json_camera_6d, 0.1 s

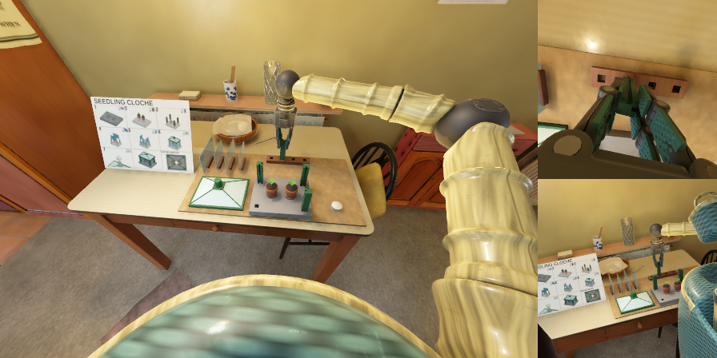R 64 -158 770, 0 69 72, 97 17 -16, 21. Camera 1320, 0 -70 -72
{"arm": {"position": [0.064, -0.158, 0.770], "rotation": [0.235, -0.701, 0.674, 0.972, 0.168, -0.164], "gripper": 0.021}}

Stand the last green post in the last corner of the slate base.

{"arm": {"position": [0.063, -0.168, 0.759], "rotation": [0.235, -0.701, 0.673, 0.972, 0.169, -0.164], "gripper": 0.000}}
